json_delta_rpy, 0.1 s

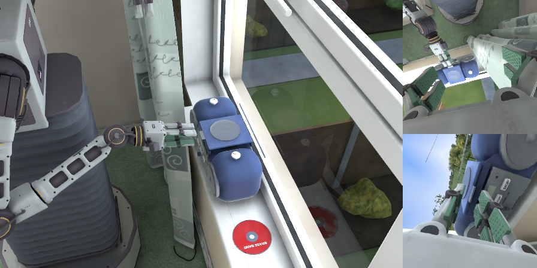R 516 -189 166, 98 0 -20, -20 1 -98, 30. L 430 -3 529, 0 0 -100, 0 100 0, 112. Camera 339 -1112 1101, 16 69 -70, 97 -24 -1

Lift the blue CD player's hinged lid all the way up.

{"right": {"position": {"x": 8.2, "y": -0.3, "z": -1.4}}}
